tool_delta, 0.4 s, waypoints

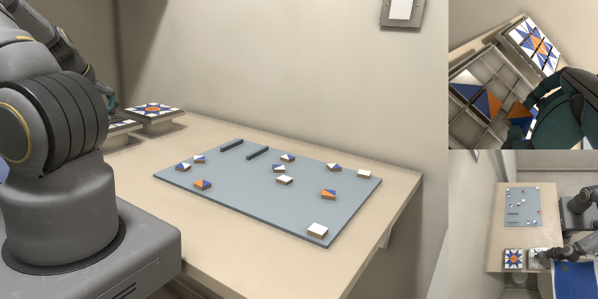R -300 270 876, 0 100 0, 62 0 78, 12, tips 14 21 91, 15 56 92, 5 37 53. Base. Camera 346, 1 36 93, 100 -3 0

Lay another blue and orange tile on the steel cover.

R500500515500501499488t501505498i501494498m500500500 B500500500
